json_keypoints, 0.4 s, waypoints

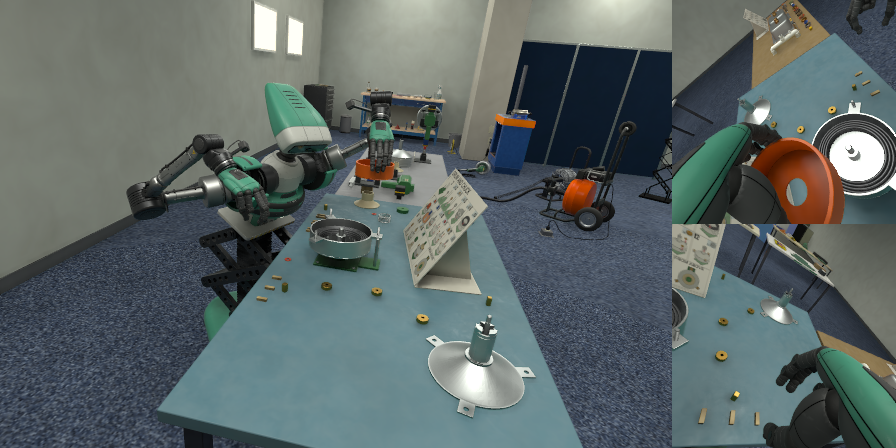R 402 -426 208, 16 9 -98, 99 0 16, 44, tips 15 17 125, 24 76 125, 6 77 125, -10 40 66, -21 39 60. L 507 -5 313, -1 0 -100, -59 81 0, 96, tips 17 24 117, 21 -109 122, 4 -109 125, -12 -106 122, -28 -101 104. Base. Camera 1116 -1122 598, -51 78 -37, 82 57 8
{"right": {"points": [383.2, -436.1, 326.5, 370.4, -425.8, 203.4, 433.8, -425.5, 213.5], "thumb": [15.2, 17.2, 124.5], "index": [23.8, 76.2, 125.3], "middle": [5.9, 76.6, 125.3], "ring": [-9.8, 40.3, 65.7], "little": [-20.9, 39.3, 59.5]}, "left": {"points": [507.3, -5.0, 432.9, 472.6, 42.1, 313.1, 540.6, -52.0, 312.7], "thumb": [16.7, 23.7, 117.2], "index": [21.2, -108.7, 122.1], "middle": [4.5, -109.2, 124.5], "ring": [-12.3, -106.2, 121.6], "little": [-27.7, -101.3, 104.0]}, "base": [0.0, 0.0, 0.000]}

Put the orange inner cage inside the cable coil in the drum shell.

{"right": {"points": [383.0, -436.1, 325.9, 370.2, -425.7, 202.8, 433.3, -425.4, 212.9], "thumb": [14.8, 16.9, 123.7], "index": [24.4, 76.5, 125.1], "little": [-21.4, 39.4, 58.9]}, "left": {"points": [488.5, -98.1, 409.1, 460.0, -46.6, 289.5, 516.0, -148.2, 288.7], "thumb": [12.9, 19.9, 118.0], "index": [20.9, -103.0, 124.0], "middle": [4.9, -98.9, 125.9], "ring": [-11.3, -100.1, 123.1], "little": [-28.0, -102.6, 103.7]}, "base": [-0.1, 0.0, 0.000]}
